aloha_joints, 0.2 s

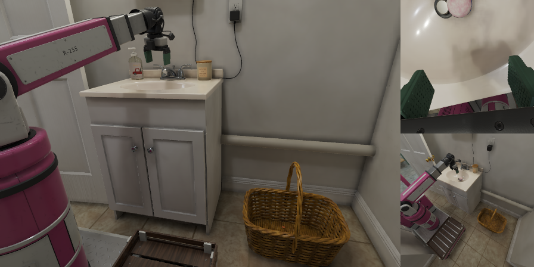R joints -78 105 71 76 6 -97 3, 71 678 920, -6 16 -99, 96 -24 -10, 94. Camera 528 -330 979, -23 90 -37, 97 24 -3
[-1.353, 1.839, 0.071, 0.076, 0.097, -1.694, 0.056, 1.00]

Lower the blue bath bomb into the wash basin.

done
